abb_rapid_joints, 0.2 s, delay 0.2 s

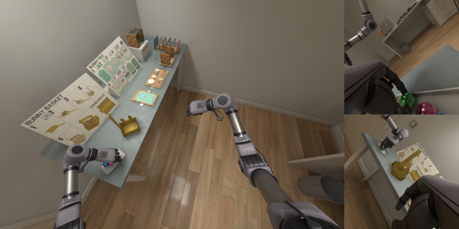R joints 21 26 83 -111 83 96, 534 -231 153, 28 12 -95, 17 97 17, 8, tips 15 30 124, 22 62 126, 5 44 74, -11 40 66, -27 38 60. L joints 15 27 66 -110 101 56, 424 278 27, 11 -20 -97, 37 92 -14, 10, tips 15 -29 124, 22 -63 126, 5 -45 63, -12 -43 56, -28 -40 51. Torso joints 569. Base. Camera 224 -18 785, 47 -13 -87, -27 -96 0
T_ROB_R: MoveAbsJ [20.8,25.9,82.7,-110.6,82.9,96.0], vmax, fine, tool0;
T_ROB_R: g_MoveTo 8.0;
T_ROB_R: Set_thumb [15.2,30.0,124.2];
T_ROB_R: Set_index [21.8,62.4,125.7];
T_ROB_R: Set_middle [5.0,43.7,74.1];
T_ROB_R: Set_ring [-11.3,40.0,66.1];
T_ROB_R: Set_little [-27.1,37.8,59.6];
T_ROB_L: MoveAbsJ [14.6,27.4,66.5,-110.3,100.9,56.4], vmax, fine, tool0;
T_ROB_L: g_MoveTo 10.3;
T_ROB_L: Set_thumb [14.7,-28.7,124.1];
T_ROB_L: Set_index [21.9,-63.3,125.7];
T_ROB_L: Set_middle [5.0,-44.7,62.9];
T_ROB_L: Set_ring [-11.8,-42.9,55.6];
T_ROB_L: Set_little [-27.8,-40.2,50.6];
Set_torso [569.0];
Set_base [0.0,0.0,0.0];

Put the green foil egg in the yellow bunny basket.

T_ROB_R: g_MoveTo 8.1;
T_ROB_R: Set_thumb [15.3,30.0,124.2];
T_ROB_R: Set_index [22.5,63.2,125.7];
T_ROB_R: Set_middle [5.0,43.6,73.5];
T_ROB_R: Set_ring [-11.3,40.1,65.4];
T_ROB_R: Set_little [-27.0,37.8,58.9];
T_ROB_L: MoveAbsJ [13.5,28.0,67.6,-108.7,97.2,60.3], vmax, fine, tool0;
T_ROB_L: g_MoveTo 0.0;
T_ROB_L: Set_thumb [17.9,-39.8,121.2];
T_ROB_L: Set_index [21.0,-52.2,122.5];
T_ROB_L: Set_middle [5.0,-44.7,62.8];
T_ROB_L: Set_ring [-11.7,-43.0,55.5];
T_ROB_L: Set_little [-27.6,-40.3,50.6];
Set_base [0.2,-0.1,0.0];
